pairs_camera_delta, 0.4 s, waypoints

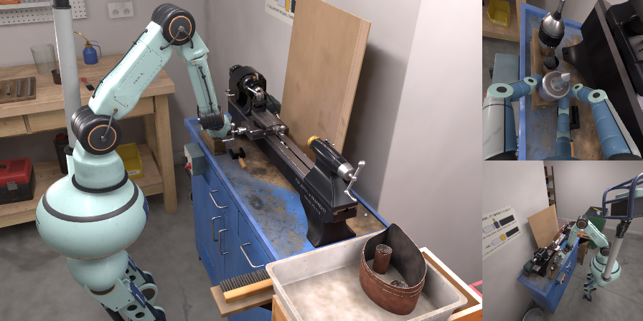R -76 -117 1741, 9 11 99, 99 6 -10, 25, tips 0 -43 146, 6 6 144, -7 6 144. Base. Camera 1755, 0 -85 -52

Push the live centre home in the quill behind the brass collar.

position x=+0 y=-2 z=-1 grip=-1 thumb thumb_x=+0 thumb_y=+37 thumb_z=-15 index index_x=-30 index_y=-23 index_z=-29 middle middle_x=+31 middle_y=-21 middle_z=-30 | base forward=+0 left=+0 turn_left=+0.0
